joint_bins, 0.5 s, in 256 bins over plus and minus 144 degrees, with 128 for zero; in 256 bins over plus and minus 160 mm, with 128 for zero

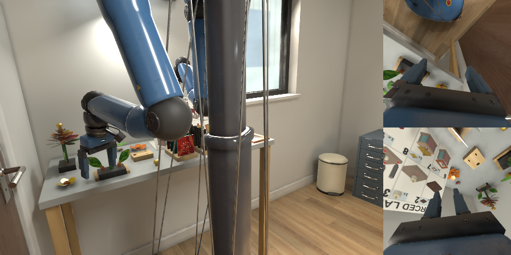R joints 38 -8 140 27 -112 -42, 380 -330 265, 48 16 -86, -32 95 0, 32. L joints -9 -33 133 -1 -90 9, 272 189 112, 18 0 -98, 0 100 0, 94. Torso joints 832. Base. Camera -355 595 393, 51 -83 -23, -85 -52 -6

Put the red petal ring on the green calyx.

149 131 125 129 129 125 86 128 128 128 128 128 128 255 128 128 128 128
